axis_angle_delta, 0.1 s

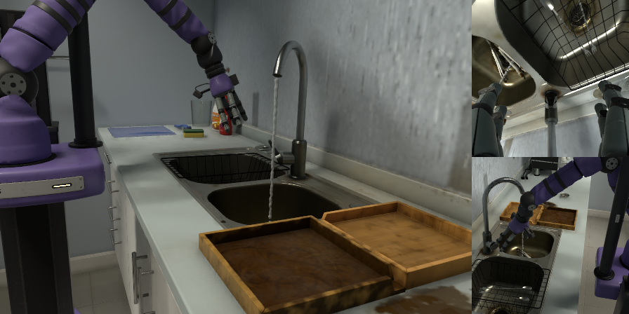R 4 578 980, 21 35 -91, -85 53 0, 126, tips 18 -75 146, 18 75 146, -18 75 147, -18 -75 147. Camera 1023 120 1132, -89 40 -23, 41 91 2

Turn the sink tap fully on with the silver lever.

position: -0.1 -0.3 0.0; rotation: -0.92 0.11 -0.37 0.5; thumb: 0.0 0.1 0.0; index: 0.0 -0.1 0.1; middle: 0.0 0.0 0.0; ring: 0.0 0.1 0.0
